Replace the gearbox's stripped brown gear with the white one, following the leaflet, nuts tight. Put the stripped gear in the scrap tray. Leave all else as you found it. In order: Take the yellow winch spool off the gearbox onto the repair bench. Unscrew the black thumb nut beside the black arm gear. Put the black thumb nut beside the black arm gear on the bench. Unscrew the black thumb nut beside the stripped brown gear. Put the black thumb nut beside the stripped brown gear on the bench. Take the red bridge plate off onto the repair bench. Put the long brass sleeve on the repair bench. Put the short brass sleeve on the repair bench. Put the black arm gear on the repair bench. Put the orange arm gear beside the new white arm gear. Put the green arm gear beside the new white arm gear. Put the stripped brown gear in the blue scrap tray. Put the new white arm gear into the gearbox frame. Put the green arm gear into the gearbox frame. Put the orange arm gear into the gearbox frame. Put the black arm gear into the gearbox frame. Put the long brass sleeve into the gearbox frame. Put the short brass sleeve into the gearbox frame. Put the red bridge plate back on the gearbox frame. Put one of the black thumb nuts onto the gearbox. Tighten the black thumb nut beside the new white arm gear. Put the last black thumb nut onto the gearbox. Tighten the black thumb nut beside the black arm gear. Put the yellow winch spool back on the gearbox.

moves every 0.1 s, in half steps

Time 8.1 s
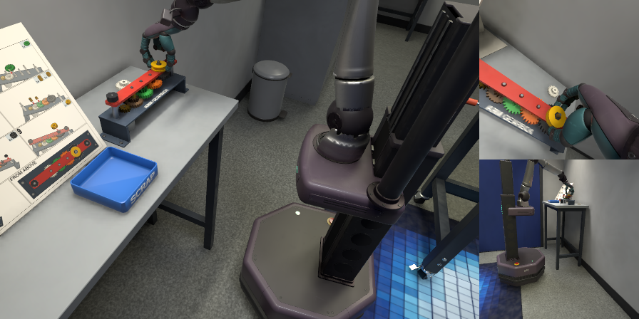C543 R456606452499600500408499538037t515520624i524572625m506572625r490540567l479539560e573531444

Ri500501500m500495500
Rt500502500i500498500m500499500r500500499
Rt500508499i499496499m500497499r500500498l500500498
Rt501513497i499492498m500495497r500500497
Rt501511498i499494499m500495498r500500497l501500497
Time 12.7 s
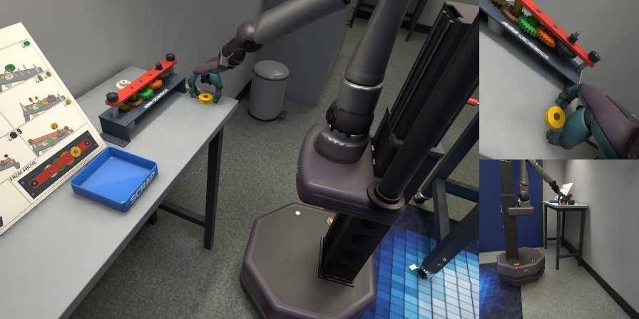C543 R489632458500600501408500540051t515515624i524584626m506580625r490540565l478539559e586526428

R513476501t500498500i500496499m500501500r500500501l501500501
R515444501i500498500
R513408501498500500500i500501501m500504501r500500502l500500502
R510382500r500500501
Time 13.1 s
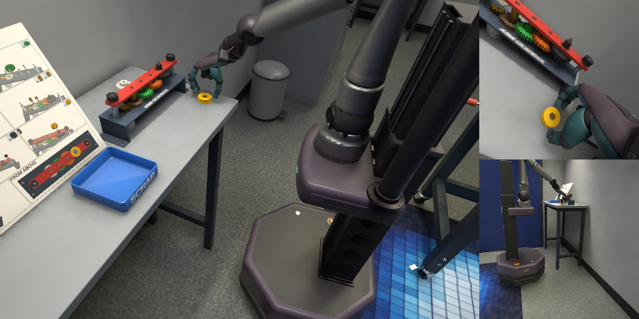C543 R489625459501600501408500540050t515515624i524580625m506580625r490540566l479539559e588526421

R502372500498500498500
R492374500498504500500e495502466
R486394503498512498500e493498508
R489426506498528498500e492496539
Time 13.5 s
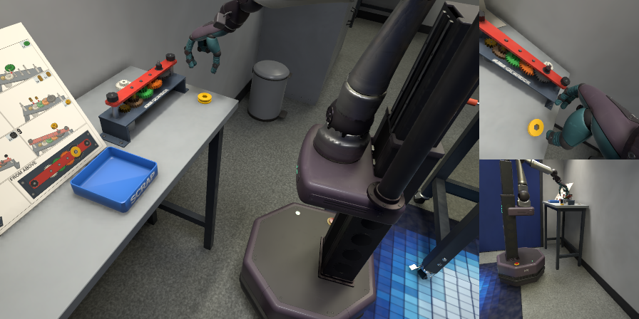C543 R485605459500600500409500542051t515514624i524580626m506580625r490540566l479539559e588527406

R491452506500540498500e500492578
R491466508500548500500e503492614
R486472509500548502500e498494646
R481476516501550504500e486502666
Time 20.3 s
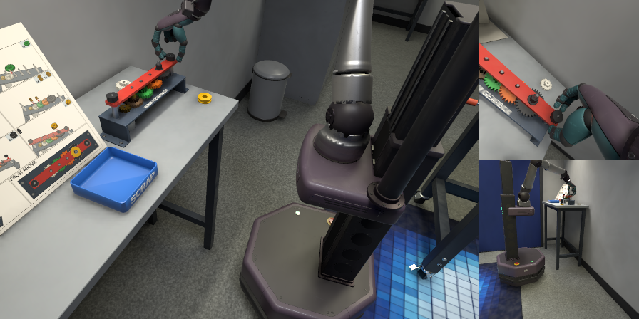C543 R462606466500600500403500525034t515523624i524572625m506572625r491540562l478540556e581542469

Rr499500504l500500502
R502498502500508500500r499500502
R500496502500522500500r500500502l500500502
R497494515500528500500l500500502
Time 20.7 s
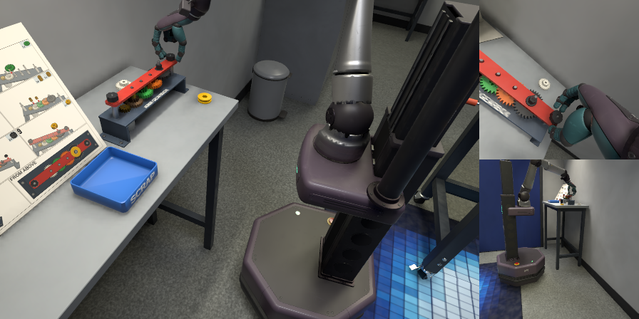C543 R462606466500600500405500532033t515523624i524571625m507571625r490540565l478539558e581541467

R494496538500522502500r500500501
R480498551
R458498544
R446500513e415540534
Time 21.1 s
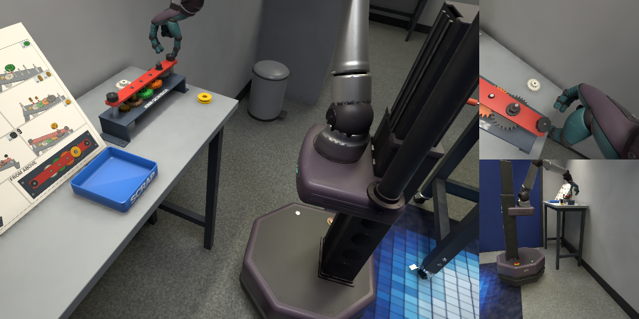C543 R457605473500600500408500538034t515523624i524571625m507571625r490540566l478539559e577541467

R448500474e416532518
R472500447e436516499
R511498436e472496485
R545498450t504497501e505488483
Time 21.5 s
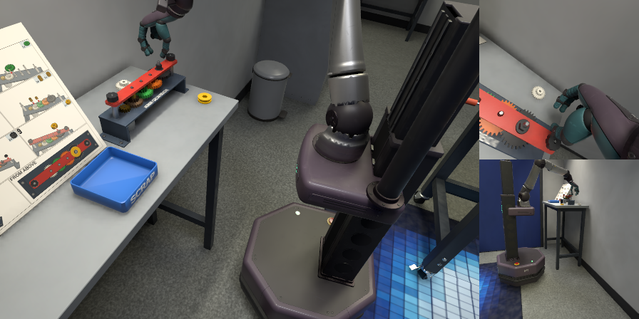C543 R452605466500600500408500538028t514528623i524571625m507571625r490540566l478539559e570542466

R568500484e529488492
R564500523t501492502
R538500555t498494501
R503500565t497496501
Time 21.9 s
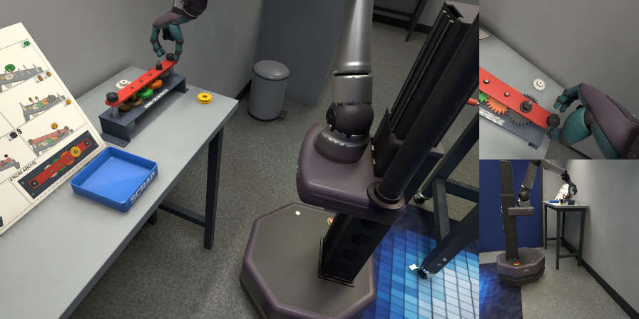C543 R460605469499600500408499538037t517519625i524571625m507571625r490540566l478539559e578539464

R465500548t497500500
R448500515t498502500
R450500474t499503499e415530516
R472498447t501504499e436516499
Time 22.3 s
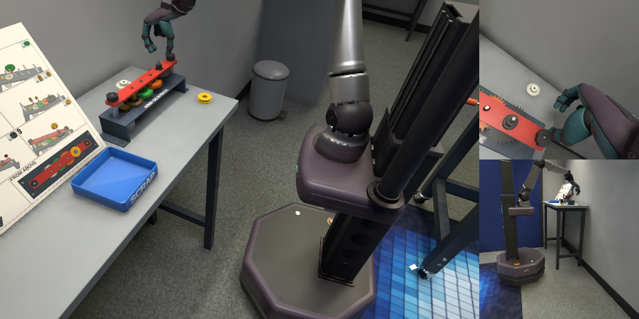C543 R452605472500600500408500538034t511522624i524571625m507571625r490540566l478539559e572542468

R511498434e471498488
R544498448t505499500e505488483
R568500484t505495501e529488490
R564500523500502500500t502492502e528500506
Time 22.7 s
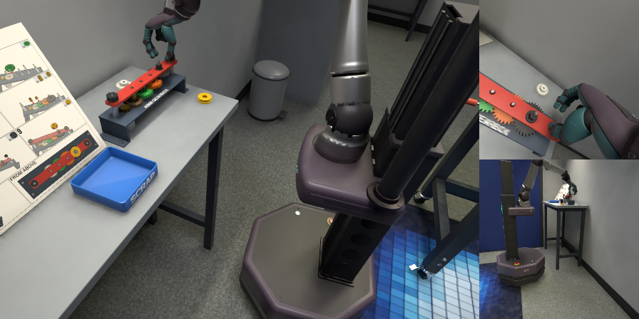C543 R457605464500600500408500538030t519526624i524571625m507571625r490540566l478539559e574539464

R540500555t499493501e506518529
R503500563t496495501
R466500550t494499500
R446500517t495504500
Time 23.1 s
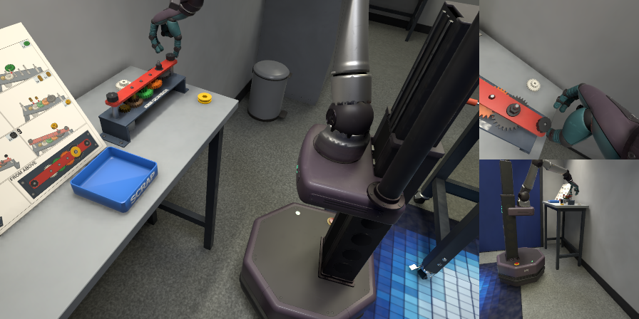C543 R457605473500600500408500539039t514517625i524571625m507571625r490540566l478539559e577541467

R448500476t498505499
R475500448t500505499
R511498436
R547498449t503500500e507488486
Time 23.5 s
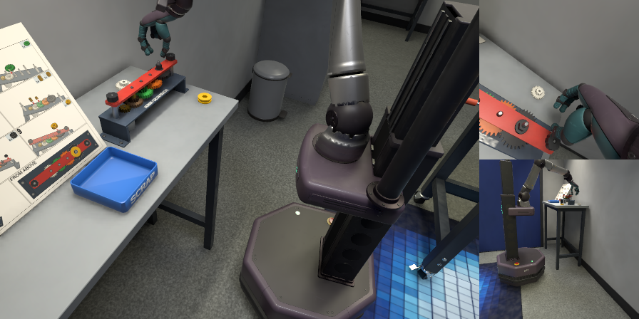C543 R452605466500600500408500539027t513529623i524571625m507571625r490540566l478539559e570541466

R568498482t504495501
R568500510t502492502
R549500520t499491502
Rt496493501
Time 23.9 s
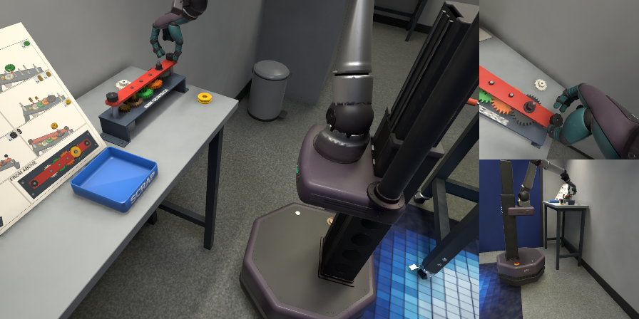C543 R461605466500600500408500539034t517522625i524571625m507571625r490540566l478539559e578538463

Rt497498500
Rt498501500
hold
Rt500502500
hold
R502500512
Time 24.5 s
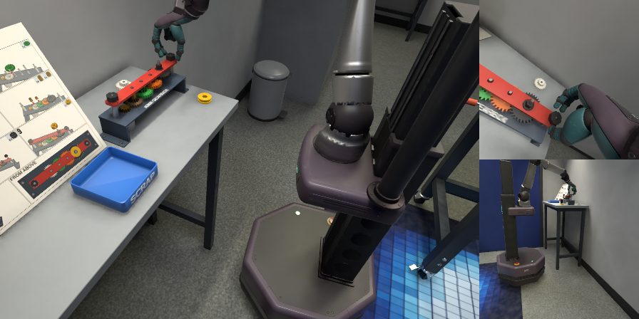C543 R461605466500600500408500539034t515522625i524571625m507571625r490540566l478539559e580538463

R495500534
R479500547
R459500539
R448500513
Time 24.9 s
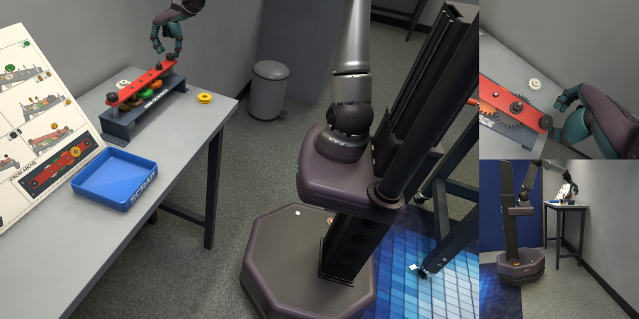C543 R458605473500600500408500539035t514521625i524571625m507571625r490540566l478539559e577540466

R452500475e420532519
R475500450t502502499
R510500439t504501500
R541500451t506498500
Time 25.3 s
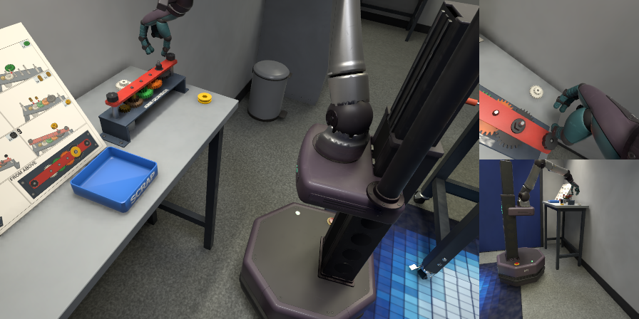C543 R452605468500600500408500539027t512530623i524571625m507571625r490540566l478539559e571542466

R562500483t505493501
R559500520t502490502
R535500552t498491501
R502500559t496495501
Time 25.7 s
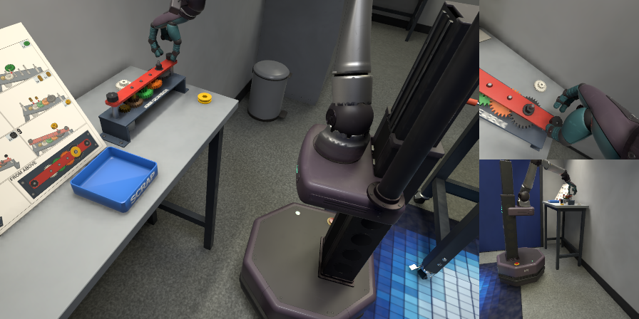C543 R460605467500600500408500539036t521520625i524571625m507571625r490540566l478539559e578539463

R469500547t494499500e441542549
R453500518t494504500
R453500479t497508499
R474500452t501509499
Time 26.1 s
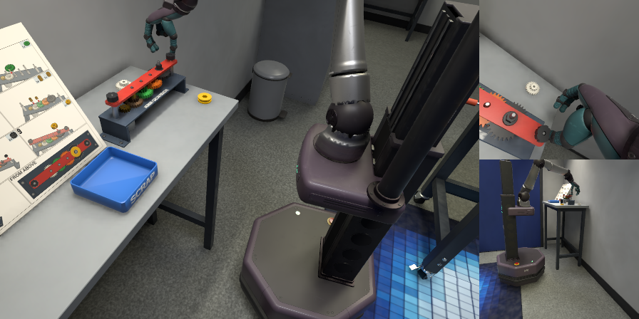C543 R453605473500600500408500539040t510516625i524571625m507571625r490540566l478539559e572542468

R508498439t504509500
R538498449t508503501
R563500479t508496502e525492493
R561502518t505490502
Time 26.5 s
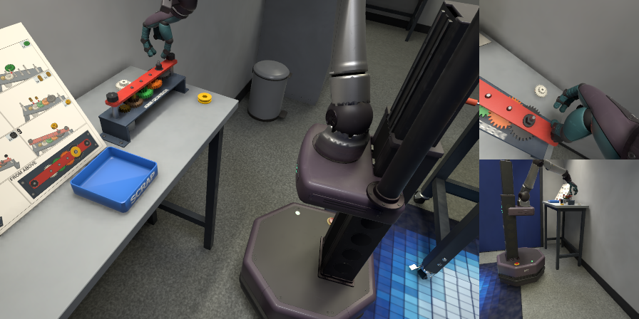C543 R456604464500600500408500538023t518533623i524571625m507571625r490540566l478539559e574539463

R539502551t500488502
R505502562t495489501
R472502551t491494500
R451500520t490503500
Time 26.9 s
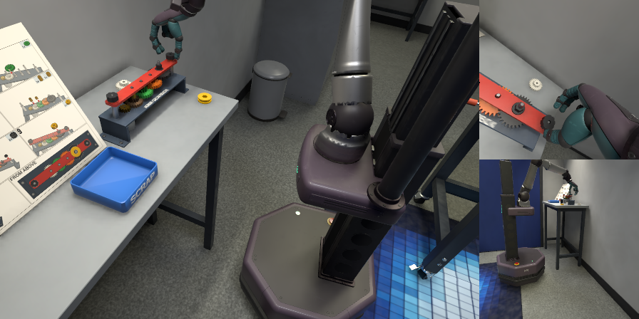C543 R458605472500600500408500539043t518513625i524571625m507571625r490540566l478539559e576541466

R451500480t494508499
R473498450t499510499e441516502
R508498439t504509499
R538498449t509504501
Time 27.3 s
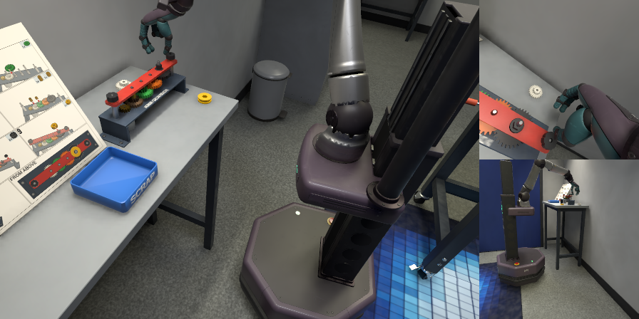C543 R452604468500600500408500538027t507529622i524571625m507571625r490540566l478539559e571542466

R561500479t510496502
R563502515t507489503
R541502551t501486503
R507502562t495487502
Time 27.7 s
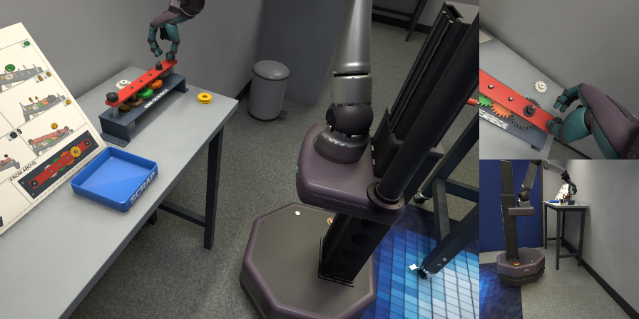C543 R459604466500600500408500538031t525525624i524571625m507571625r490540566l478539559e578539463

R470502553t491492501e441542549
R451502520t491501500e423542541
R450500478t496504500
R475500450t499504500
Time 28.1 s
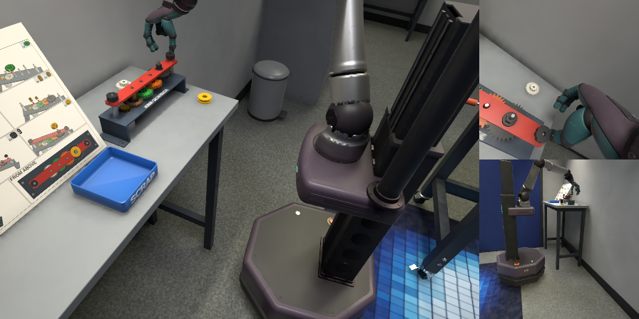C543 R453605473500600500408500539038t511518625i524571625m507571625r490540566l478539559e572542468

R510498439t503504500
R541500451t507500500
R564500482t506493501
R564500511t502491501e528498504
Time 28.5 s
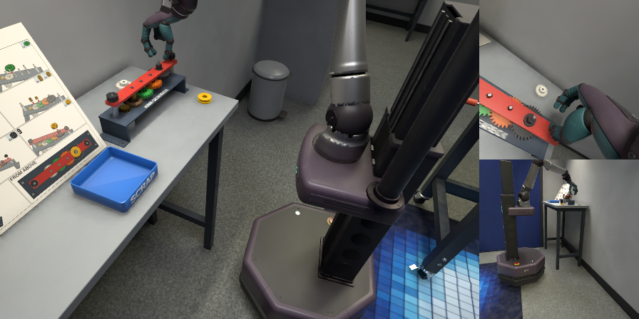C543 R456604464500600500408500538030t517526624i524571625m507571625r490540566l478539559e574539463

R544500517t499494500
Rt498497500
Rt498501500
Rt499502500
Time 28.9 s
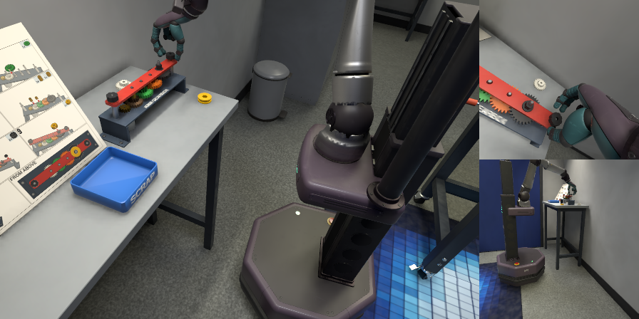C543 R461605467500600500408500539036t515520625i524571625m507571625r490540566l478539559e579538463

R506498501t499503500
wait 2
R499498525
R489498545
R469500547
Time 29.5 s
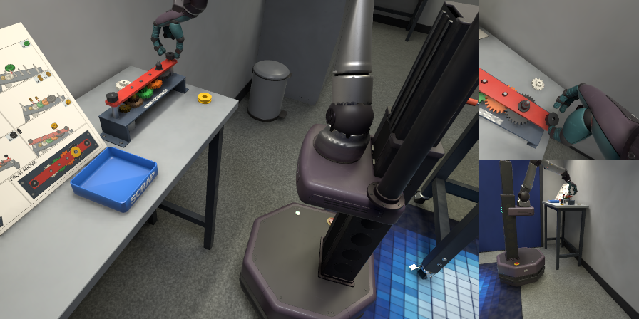C543 R460604470500600500408500539034t515522625i524571625m507571625r490540566l478539559e579539464

R452500526
R449500488
R463500459e430522509
R496500444t502500500
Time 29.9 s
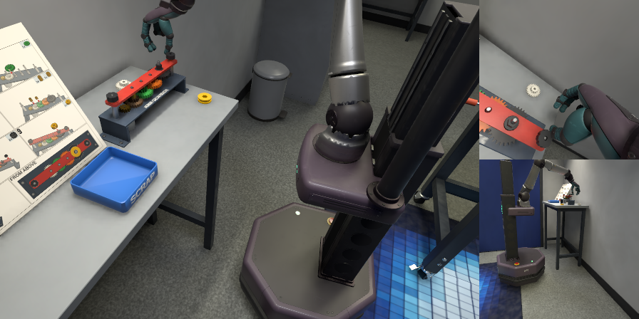C543 R452604471500600500408500539031t513525624i524571625m507571625r490540566l478539559e571542467

R529500445
R556500474
R565500507t500495501
R545498542t499496500
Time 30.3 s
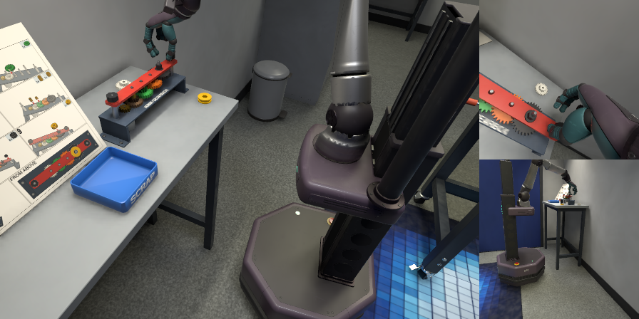C543 R458604465500600500408500539033t518523625i524571625m507571625r490540566l478539559e576538463

R517500560t497498500
R480500551e451540549
R455500528t498503500e426544546
R451500490t499503500
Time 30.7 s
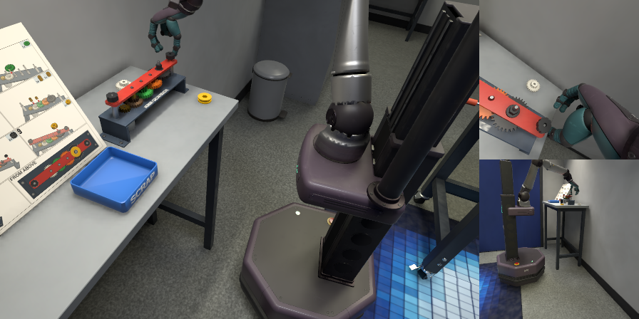C543 R456604473500600500408500539036t514520625i524571625m507571625r490540566l478539559e575541467

R463500459
R496500444t502502500
R529500445
R555500472t503496500
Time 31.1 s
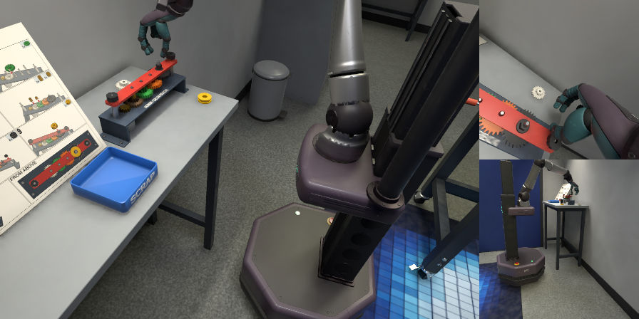C543 R453604466500600500408500538029t515527624i524571625m507571625r490540566l478539559e571540465

R566500504500502500500t501495500
R554500515500516500500t499496500e515494493
R537502513500528500500t497498500
R521502502500526502500
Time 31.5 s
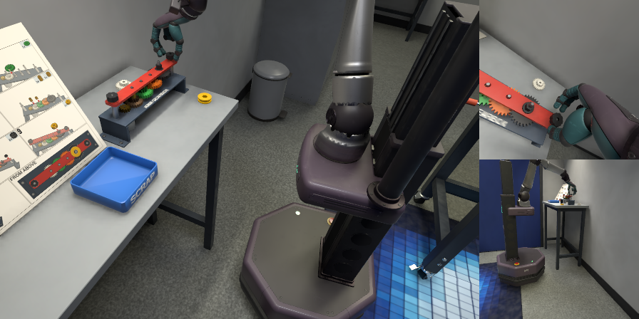C543 R461605466500600500411500545034t516522624i524571625m507571625r490540566l478539559e578537460

Rt499501500
hold
hold
hold
Rt500504500i500495500m500495500
